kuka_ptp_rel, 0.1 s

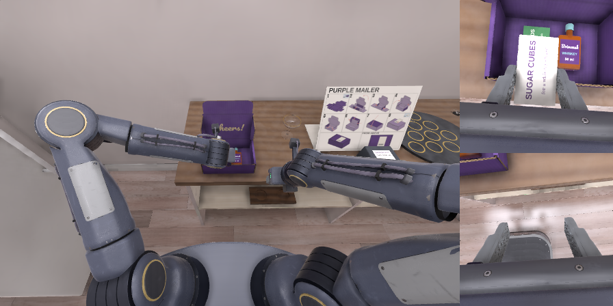R joints -42 4 -26 137 -48 31 52, 356 -173 961, 38 0 -93, 0 -100 0, 70. L joints 9 49 52 117 -101 65 99, 481 39 932, 57 1 -82, 1 -100 -1, 49. Torso joints 504. Base. Head 0 52. Camera 48 0 1511, 61 0 -79, 0 -100 0

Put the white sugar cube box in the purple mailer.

L: PTP_REL {A1 -1.10, A2 2.02, A3 -1.21, A4 -2.97, A5 -0.80, A6 -0.31, A7 -0.62}
L: GRIP(46.6)
